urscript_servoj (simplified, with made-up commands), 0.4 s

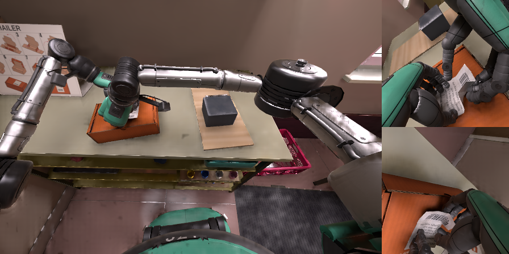R joints 93 8 -88 93 70 -59 -77, 494 180 105, 78 23 -58, -60 55 -58, 29, tips 15 24 124, 23 70 126, 4 68 125, -13 66 122, -28 66 109. L joints 57 34 -27 81 83 -99 -56, 538 189 85, -6 0 -100, -7 100 0, 40, tips 15 -18 124, 21 -75 125, 5 -73 125, -13 -75 122, -27 -77 109. Torso joints 217. Base. Head -7 44. Camera 147 -11 439, 60 -9 -79, -12 -99 2
right: servoj([1.6162, 0.1426, -1.5308, 1.6166, 1.2182, -1.0303, -1.3387])
right: rq_move(177)
right: set_thumb([0.015, 0.024, 0.124])
right: set_index([0.023, 0.070, 0.126])
right: set_middle([0.004, 0.068, 0.125])
right: set_ring([-0.013, 0.066, 0.122])
right: set_little([-0.028, 0.066, 0.109])
left: servoj([1.0002, 0.5904, -0.4782, 1.4150, 1.4413, -1.7240, -0.9809])
left: rq_move(147)
left: set_thumb([0.015, -0.018, 0.124])
left: set_index([0.021, -0.075, 0.125])
left: set_middle([0.005, -0.073, 0.125])
left: set_ring([-0.013, -0.075, 0.122])
left: set_little([-0.027, -0.077, 0.109])
set_torso([0.217])
set_base([0.000, 0.000, 0.0000])
set_head([-0.1206, 0.7595])

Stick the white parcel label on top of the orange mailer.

right: servoj([1.6266, 0.1480, -1.5213, 1.6579, 1.2200, -1.0498, -1.3065])
right: rq_move(180)
right: set_thumb([0.015, 0.026, 0.124])
right: set_index([0.019, 0.071, 0.124])
right: set_middle([0.004, 0.068, 0.126])
right: set_ring([-0.013, 0.068, 0.122])
right: set_little([-0.028, 0.070, 0.109])
left: servoj([0.9916, 0.5872, -0.4871, 1.4027, 1.4302, -1.7145, -0.9887])
left: rq_move(140)
left: set_thumb([0.016, -0.020, 0.125])
left: set_index([0.021, -0.079, 0.127])
left: set_middle([0.004, -0.078, 0.127])
left: set_ring([-0.013, -0.074, 0.122])
set_base([0.000, 0.000, -0.0003])
